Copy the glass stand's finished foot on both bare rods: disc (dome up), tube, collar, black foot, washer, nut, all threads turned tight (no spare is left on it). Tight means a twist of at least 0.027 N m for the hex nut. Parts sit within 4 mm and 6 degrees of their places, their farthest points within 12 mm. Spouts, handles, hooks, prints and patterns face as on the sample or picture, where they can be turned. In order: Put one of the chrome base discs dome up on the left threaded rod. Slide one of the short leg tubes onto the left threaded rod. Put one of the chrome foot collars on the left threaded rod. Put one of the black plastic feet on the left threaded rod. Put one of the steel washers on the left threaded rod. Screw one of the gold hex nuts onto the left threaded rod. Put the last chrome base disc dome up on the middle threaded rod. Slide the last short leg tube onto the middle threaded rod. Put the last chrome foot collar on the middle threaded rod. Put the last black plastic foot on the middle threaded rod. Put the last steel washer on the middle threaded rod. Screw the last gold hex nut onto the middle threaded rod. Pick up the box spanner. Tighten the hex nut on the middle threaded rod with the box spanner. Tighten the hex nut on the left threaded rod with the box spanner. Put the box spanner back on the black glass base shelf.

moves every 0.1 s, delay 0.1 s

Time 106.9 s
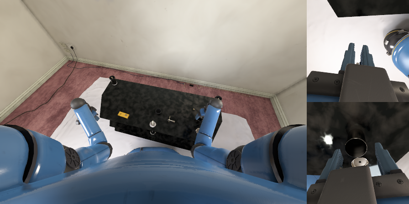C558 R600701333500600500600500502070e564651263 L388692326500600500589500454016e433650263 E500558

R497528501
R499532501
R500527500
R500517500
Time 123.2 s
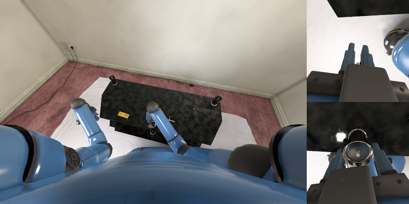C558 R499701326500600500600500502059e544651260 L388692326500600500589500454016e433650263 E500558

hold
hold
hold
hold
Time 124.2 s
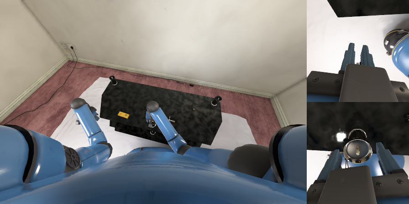C558 R500698328500600500600500502075e544651262 L388692326500600500589500454016e433650263 E500558

R514495530
R516505536
R517512538
R517515537
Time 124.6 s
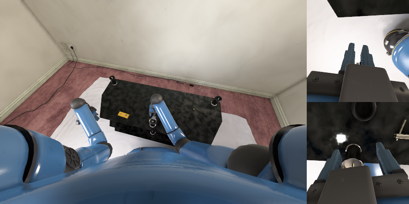C558 R506698341500600500600500502075e542649269 L388692326500600500589500454016e433650263 E500558

R516517533
R513518527501500500503
R507516517
R503513508
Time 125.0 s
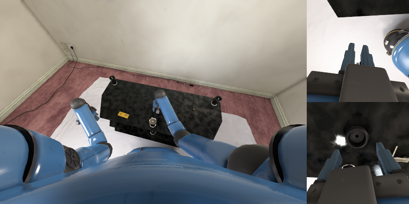C558 R512706354500600500600500502075e541646279 L388692326500600500589500454016e433650263 E500558

R502508503
hold
hold
hold
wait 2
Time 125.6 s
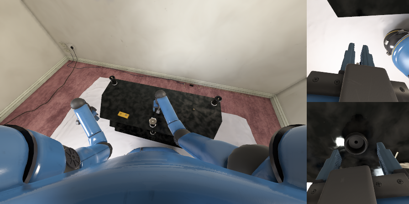C558 R513709355500600500600500502078e541645281 L388692326500600500589500454016e433650263 E500558

R498509501
R497518502
R497518502
R499514501
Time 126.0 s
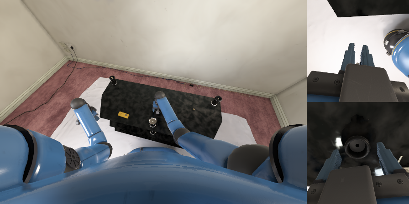C558 R512714356500600500600500502078e540644282 L388692326500600500589500454016e433650263 E500558

R500508500
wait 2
R500499500500500500471
hold
R500500500
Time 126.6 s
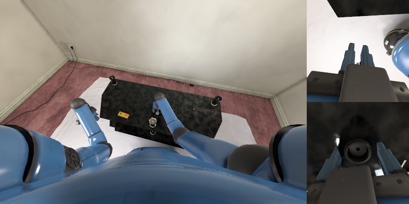C558 R512717356500600500600500502078e540644283 L388692326500600500589500454016e433650263 E500558

hold
hold
hold
hold
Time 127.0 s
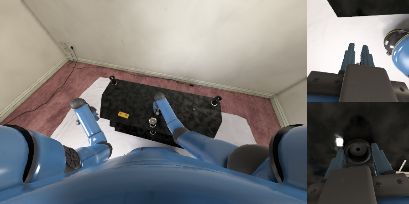C558 R512717356500600500600500502056e540644283 L388692326500600500589500454016e433650263 E500558

hold
R500491499500500500504
R499482499
R497471495
R494463489
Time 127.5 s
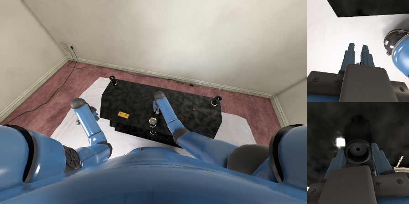C558 R511711356500600500600500502056e541644282 L388692326500600500589500454016e433650263 E500558

R488462478
R482467469
R480474465
R480481464
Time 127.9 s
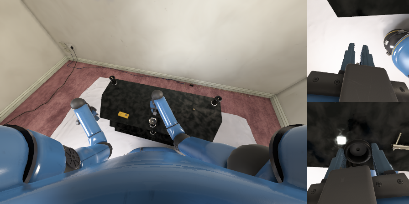C558 R504694343500600501600500502056e541648273 L388692326500600500589500454016e433650263 E500558

R483489471
R488495480
R494499490
hold
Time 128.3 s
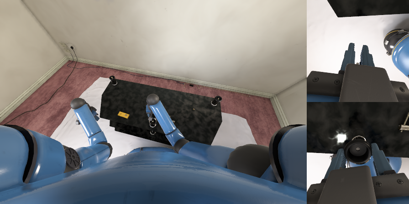C558 R499691334500600500600500502056e541649268 L388692326500600500589500454016e433650263 E500558

hold
hold
R500500493
R500501487
R501502483
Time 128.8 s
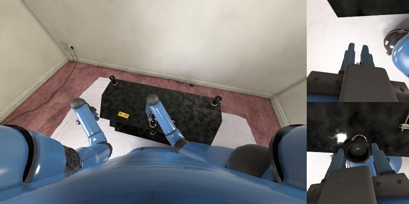C558 R499691333500600500600500502056e541649267 L388692326500600500589500454016e433650263 E500558

R501503483
R500506487
R500507494
R500504498499500500500
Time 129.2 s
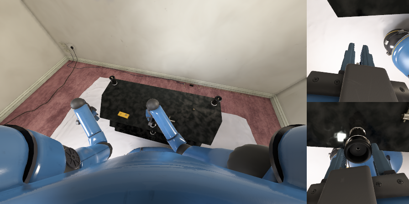C558 R499693326500600500600500502056e544651262 L388692326500600500589500454016e433650263 E500558

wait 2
R500500500
hold
R500501500
R500503500
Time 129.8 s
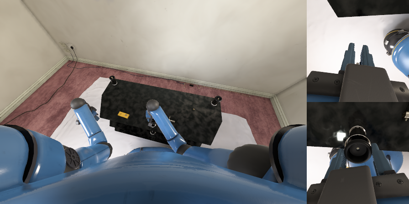C558 R499694326500600499600500502056e544651261 L388692326500600500589500454016e433650263 E500558

R500504500
R500503500
hold
hold
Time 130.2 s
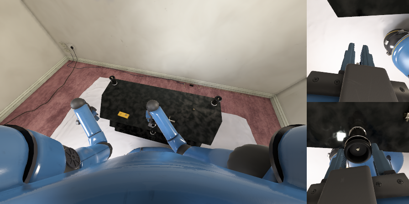C558 R499696326500600500600500502056e544651261 L388692326500600500589500454016e433650263 E500558

R500500500
hold
R500500500
R500503500
R500506500
R500506500
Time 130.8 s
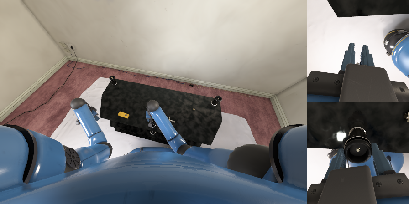C558 R499697326500600499600500502056e544651261 L388692326500600500589500454016e433650263 E500558

R500505500501500500516
hold
hold
hold
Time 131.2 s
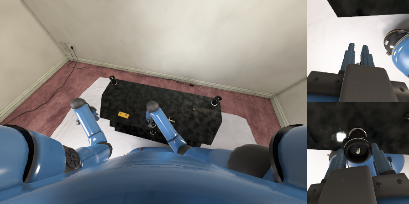C558 R499699326500600500600500502061e544651261 L388692326500600500589500454016e433650263 E500558

hold
hold
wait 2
R501492500 L507502503500504504538
R505485500 L515505506499509507500
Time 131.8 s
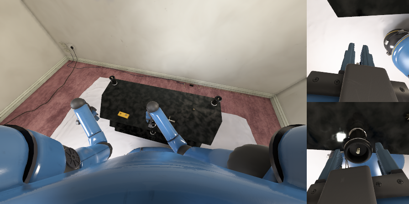C558 R499698326500600500600500502072e544651261 L388692327499600500589501454016e433650263 E500558

R518484500 L520506507498512509500
R532486500 L521506507498513510500
R542492501 L522507508497513511500
R548498501 L522507509497513510500
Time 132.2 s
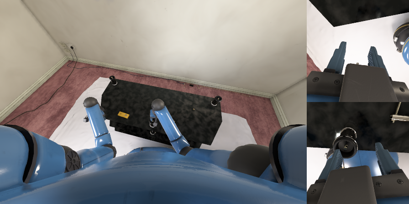C558 R512692326500600500600500502072e549652257 L398695330482598498576512436054e440652260 E500558

R551500500 L522507509496513510500
R551500501 L522507508496513510500
R551501501 L522507508495513510500
R551500501 L522507508494513510500
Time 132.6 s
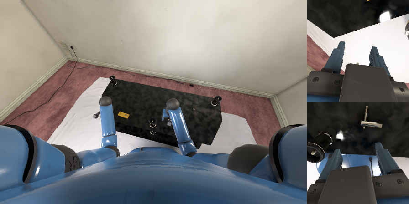C558 R532692327499600500600501502072e553653253 L407698334469595496561517423054e443652259 E500559

R551500501 L522506509494513510500
R551500501 L522506508494512510500
R551501501 L522506508493512510500
R551501501 L523506508493512509500
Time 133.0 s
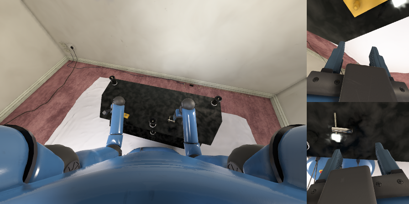C558 R554692327499600500600501502072e555653250 L417701338453588495542517411054e446652260 E500559

R551500501 L522506509492511509500
R551500502 L522506508491511510500
R551500502 L523505508491511510500
R551500501 L522506508491510509500
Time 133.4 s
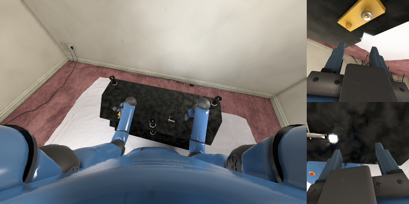C558 R577692328499600500600501502072e557653252 L427704341439579493523510403054e450650266 E500558

R552500501 L519505508492508508500
R551500502 L515503506494507506500
R548500502 L509502503497504503500
R544500501
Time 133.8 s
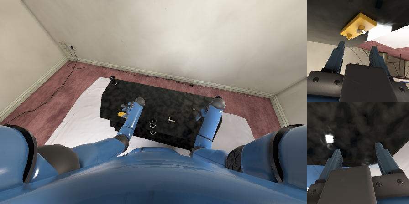C558 R599692328499600500600501502072e562652259 L434706344430571493511501401054e455648273 E500558

R533500501
R522499501
R511499500
R504500500
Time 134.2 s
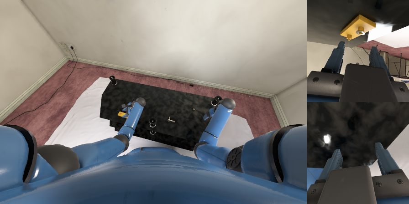C558 R612692329500600500600500502072e568650264 L434706345430571493511501401054e455648273 E500558

hold
hold
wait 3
L499500500
R500499500
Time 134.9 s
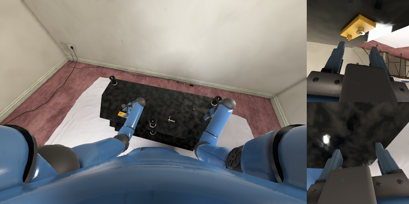C558 R613692329500600500600500502072e568650264 L434706345430571493511501401054e455648273 E500558

L499500500499500500500
hold
hold
L502507500500500500480
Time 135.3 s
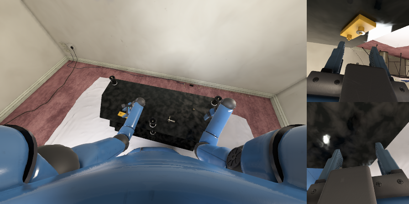C558 R613692329500600500600500502072e568650264 L434706345430571492511500401054e455648274 E500558

L503513500
L502514500
L501511500
L501506500
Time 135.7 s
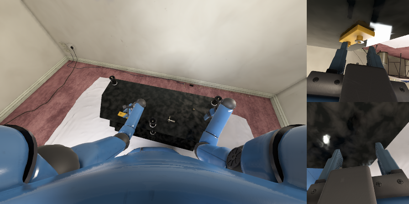C558 R613692329500600500600500502072e568650264 L435711345430571492511500401036e456647275 E500558

hold
hold
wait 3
L500500499501500500478
hold
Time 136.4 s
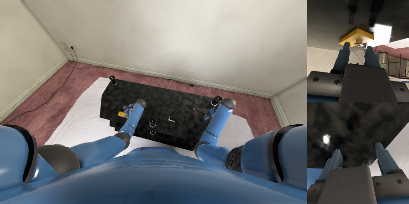C558 R613692329500600500600500502072e568650264 L435712345430571492511500401034e456647276 E500558

hold
hold
hold
hold
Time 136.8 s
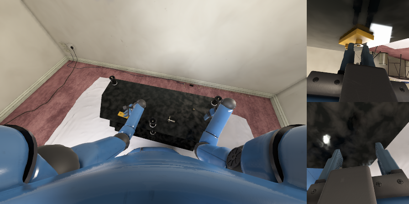C558 R613692329500600500600500502072e568650264 L435712345430571493511501401017e456647275 E500558

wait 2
L500492500
L501483500500501499500
L507474498499506498500
L514469495499511496500
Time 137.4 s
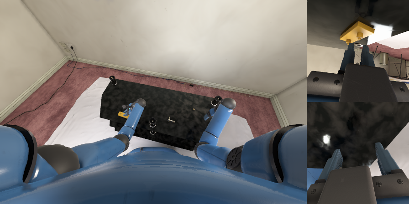C558 R613692329500600500600500502072e568650264 L436707344431572494509500400017e455648274 E500558

L523472490499514495500
L532479487498517495500
L537486485499518496500
L538492484499518497500
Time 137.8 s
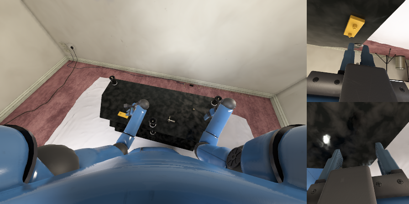C558 R613692329500600500600500502072e568650264 L448696340436577509485499401017e454651263 E500558

L539496484499518497500
L540497484500518498500
L540497484501518499500
L540497484501518499500
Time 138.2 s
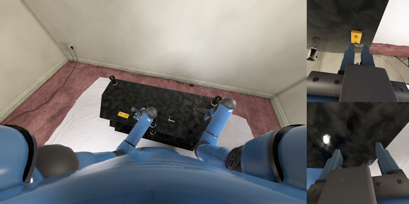C558 R613692329500600500600500502072e568650264 L465694333443578526458500409017e453652253 E500558

L539497484501518500500
L540497484502518501500
L540497484503518501500
L540497484503518502500
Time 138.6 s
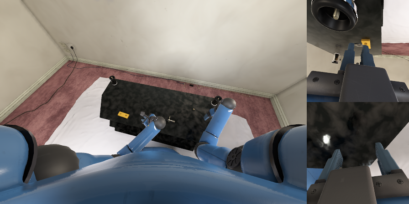C558 R613692329500600500600500502072e568650264 L483692326452577542435501424017e451653249 E500558

L539497484503517503500
L528498489502512503500
L512499496501505501500
hold
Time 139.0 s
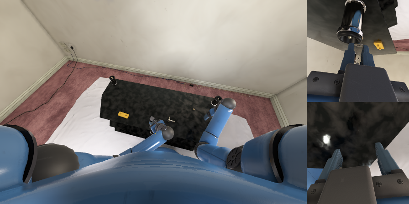C558 R613692329500600500600500502072e568650264 L497691320460573555420501440017e452653247 E500558

L500500500
L500500500
L501500501
L506501504499501500500
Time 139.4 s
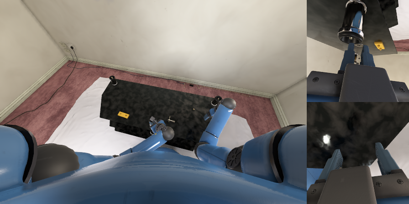C558 R613692329500600500600500502072e568650264 L497691320460573555420501440017e452653247 E500558

L510501507498501500500
L508501505498501500500
L503500501
hold
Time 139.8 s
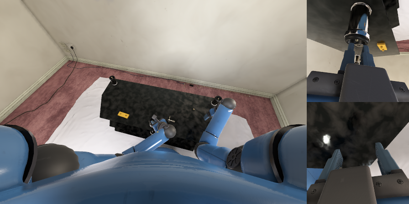C558 R613692329500600500600500502072e568650264 L500692322460574554419500441017e455653249 E500559

hold
L496502508502501501500
L493504514503503502500
L494507512503503502500
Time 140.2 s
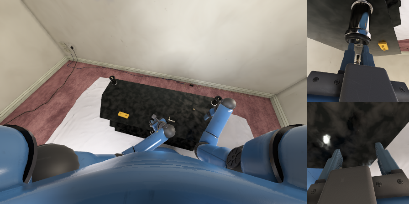C558 R613692329500600500600500502072e568650264 L499692325460573556419500442017e455653249 E500558

L496509507503503502500
hold
L500501500
hold
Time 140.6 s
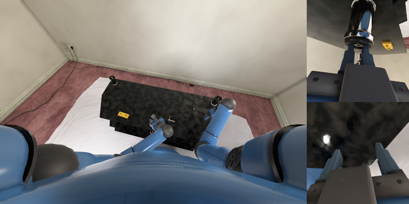C558 R613692329500600500600500502072e568650264 L498695327461571559417500445017e454653249 E500558

hold
L501501500
L501502500
hold
hold
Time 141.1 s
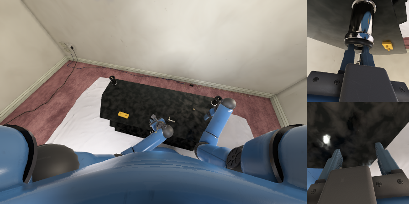C558 R613692329500600500600500502072e568650264 L498696327461571559417500445017e454653249 E500558

hold
L500500500500500500510
L500500500500500500503
hold
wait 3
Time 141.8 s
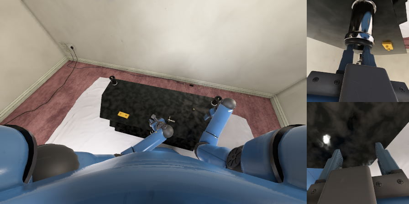C558 R613692329500600500600500502072e568650264 L498696327461571559417500445021e454653249 E500558

hold
hold
L500499500500500500495
hold
hold
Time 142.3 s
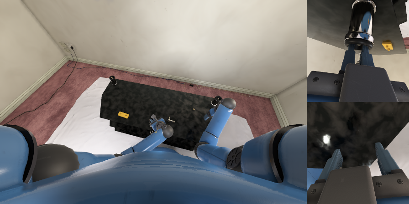C558 R613692329500600500600500502072e568650264 L498696327461571559417500445015e454653249 E500558

hold
R498502504501507502482 L498492500
R496504508503514503500 L494486500500499499500
R496504509504517503500 L484487500500495495500
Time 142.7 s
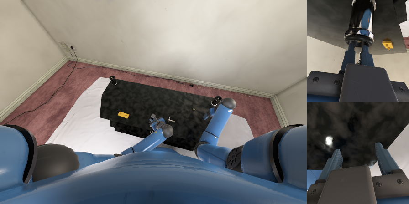C558 R612693330498600502600502491072e568650265 L497692327461571559417500444015e453653248 E500558

R496504509504517504500 L474490501501491491500
R496504508504517504500 L469495500501489488500
R496504509504517504500 L469499500501488487500
R496504509503517505500 L469500500501487488500
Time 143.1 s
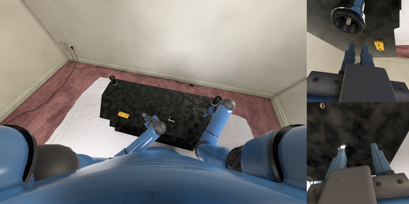C558 R610695334494599508595509468054e568650265 L486690327464576554426513434015e447653245 E500559

R496504509503517505500 L469501500500486488500
R495504508503517505500 L469501500500486488500
R496504508503517506500 L468501500500486489500
R496504509502516506500 L468501500500485489500
